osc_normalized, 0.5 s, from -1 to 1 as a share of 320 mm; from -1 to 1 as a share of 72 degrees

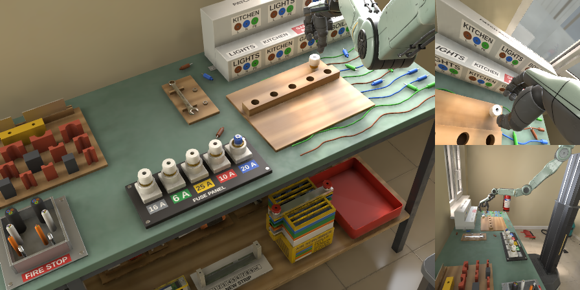R 722 -276 106, -1 1 -100, 95 -30 -2, 49, tips 19 22 149, 30 90 150, 8 90 150, -13 48 80. Base. Camera -283 536 975, 64 -29 -71, -47 -88 -6

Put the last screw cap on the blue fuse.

[0.006, -0.008, -0.050, 0.001, -0.002, -0.002, 0.15, 0.000, 0.000, 0.000, 0.000, 0.000, 0.000, 0.000, 0.000, 0.000, 0.000, 0.000, 0.000, 0.000, 0.000, 0.000]
